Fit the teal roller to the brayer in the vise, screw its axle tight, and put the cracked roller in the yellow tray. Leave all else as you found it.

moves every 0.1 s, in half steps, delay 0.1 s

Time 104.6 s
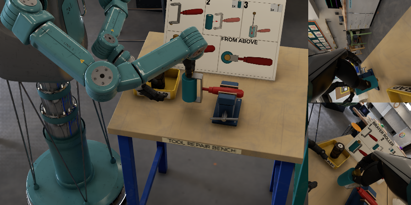C544 R518769565500600499532501595018t515531624i524565625m506563625e452728503 L492781558573565521472500596066t515494624i521413626m504412626e455746644

R502500501503606499500e468522480
R501500503502606501500t502516495
R502500501502610501500
R502500501500614500500
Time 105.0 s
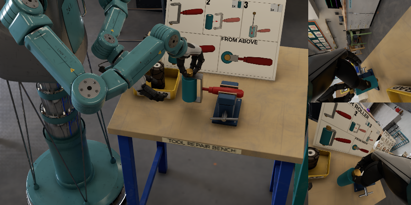C544 R518769566500600500589500546018t515531624i524564625m506563625e448734503 L492781558573565521472500596066t515494624i521413626m504412626e455746644

R503500502501616498500t503516495i498493498m499494498
R504498500501590498500t501508498i499497499m500497499
R504498500498544499500t500501500i500501500m500501500
R503498499497484501500t501500500i501502500
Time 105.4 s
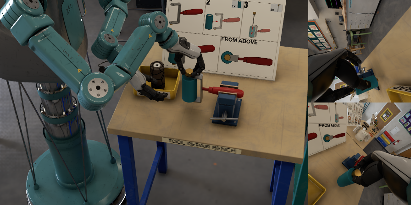C544 R518769566501600501598499478019t514529624i524563625m506563625e452739513 L492781558573565521472500596066t515494624i521413626m504412626e455746644

R503498499497428501500t501500500i501503500m500502500
R501498498499396502500t501500499i500503500m500503500
R501496498499386502500t500499499i500504500m500504500
R501496498499386502500t500495499i500505500m500506500
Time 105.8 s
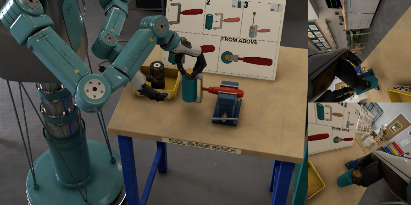C544 R518768566500600500595500530024t515527624i525567625m506565625e448734503 L492781558573565521472500596066t515494624i521413626m504412626e455746644

R501498498500390500500t500495500i500504500e513456482
R501498498502394501500t500497500i499502500
R503498499502394501500
R502500501502392501500
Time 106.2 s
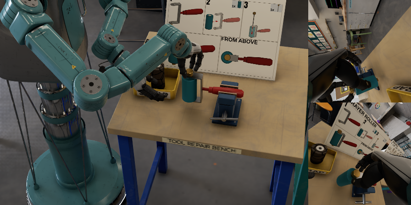C544 R518768565500600499546501589033t515522624i524571625m506571625e453727503 L492781558573565521472500596066t515494624i521413626m504412626e455746644

R502502501500390500500
R500502500500386500500t500503500i500497500m500497500
R499502502500384500500t500509500i500491500m500492500
R499502502500398500500t501501500i500500501m500500501
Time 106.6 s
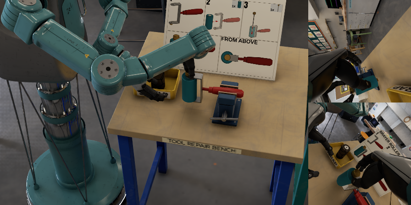C544 R518769565501600500478500597032t515523624i524570625m506570625e462724515 L492781558573565521472500596066t515494624i521413626m504412626e455746643

R499500502497440501500i500500501m500500501
Rt500502501i500501500m500497501
Rt500503501m500495500
Rt500504500i500499499m500494499
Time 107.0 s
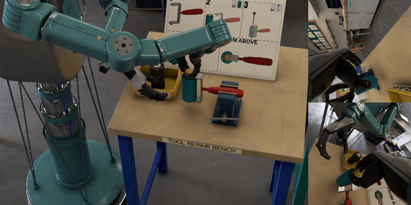C544 R518769566501600501435500576025t515526624i524568626m506566626e470718529 L492781558573565521472500596066t515494624i521413626m504412626e455746643

Rt500503500i500498500m500498499
R501502498500510500500t500506498i500496499m500496498
R501502498500550500500t501510497i499494499m500494498
R501502498500592500500m500494498e450534406
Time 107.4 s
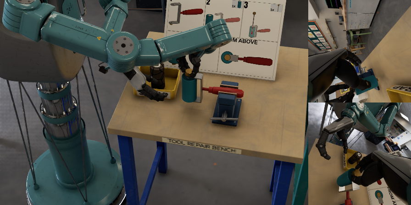C544 R518769566501600500437500578021t515529625i524566625m506564626e470719528 L492781558573565521472500596066t515494624i521413626m504412626e455746644

R501500498500612500500t501511497i499495499m500493498
R501500498503616499500t501512497i499494498m500493497
R500500500503614499500t501514496i499493498m499492497
R500500500503610499500t501517495i499492498m499491497e441522443
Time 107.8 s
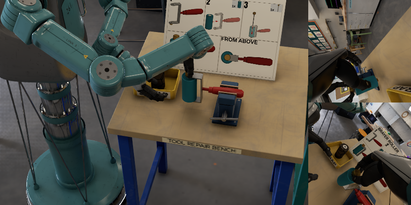C544 R518769566500600499516501599019t516530624i524565625m507563625e455727505 L492781558573565521472500596066t515494624i521413626m504412626e455746644

R499500502503608499500e450542474
R500500500503610499500i499492498
R502500501503612499500e480544514
R502500501501614498500
